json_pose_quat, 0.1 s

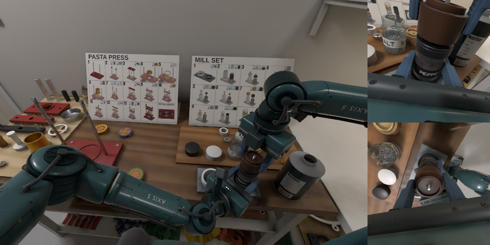R 330 -275 131, 0 0 -100, -95 -30 0, 55. L 329 -275 55, 42 -89 -18, -90 -43 0, 51. Base. Camera 112 -22 493, 74 -20 -64, -26 -97 0
{"right": {"position": [0.330, -0.275, 0.131], "rotation": [0.001, 0.807, -0.591, 0.000], "gripper": 0.055}, "left": {"position": [0.329, -0.275, 0.055], "rotation": [0.344, 0.649, -0.408, 0.542], "gripper": 0.051}, "base": [0.000, 0.000, 0.000]}

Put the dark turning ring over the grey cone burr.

{"right": {"position": [0.330, -0.275, 0.128], "rotation": [0.000, 0.806, -0.591, 0.001], "gripper": 0.045}, "left": {"rotation": [0.345, 0.649, -0.408, 0.541], "gripper": 0.041}}
